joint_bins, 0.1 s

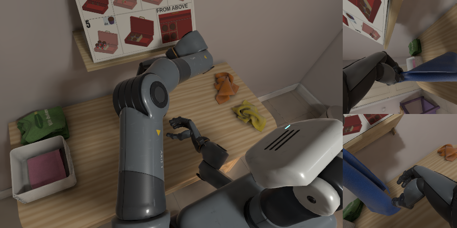R joints -28 12 -35 125 -40 -31 113, 468 -73 961, 60 69 -41, 75 -66 -2, 43, tips 17 17 124, 26 76 125, 6 77 125, -15 77 121. L joints 122 11 -111 69 106 -113 88, 550 10 1153, -45 55 -71, -78 -63 0, 0, tips 16 -45 123, 24 -55 126, 6 -51 125, -13 -47 121. Torso joints 708. Base. Camera 66 227 1757, 48 -34 -81, -46 -88 10

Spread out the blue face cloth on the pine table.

133 128 128 125 128 126 131 116 128 128 128 128 128 128 128 128 128 128 128 128 128 128 128 128 128 128 128 0 128 128 128 128 128 128 128 128 128 128 128 128 128 128 128 128
